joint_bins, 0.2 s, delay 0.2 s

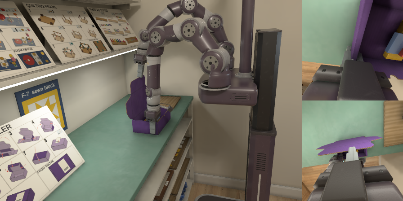R joints -25 21 20 85 -8 43 30, 498 -13 297, 22 -1 -98, 0 -100 1, 0. L joints -11 35 50 89 -23 2 34, 384 128 23, 7 0 -100, 0 -100 0, 13. Torso joints 820. Base. Camera -45 1172 561, 36 -88 -31, -93 -36 -8

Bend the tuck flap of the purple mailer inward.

125 121 132 137 126 122 133 0 128 128 127 129 128 128 128 1 128 128 128 128
